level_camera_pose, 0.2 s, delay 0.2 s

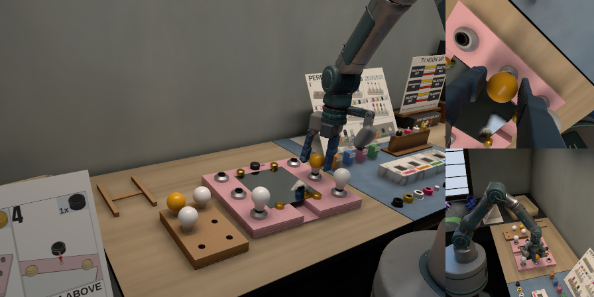R 309 436 925, -1 100 0, 81 1 -59, 54. Base. Camera 514, 1 39 92, 100 -4 0
R577609481499600500581501441054 B500500500

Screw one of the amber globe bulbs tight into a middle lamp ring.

R577609483499600500594501467034
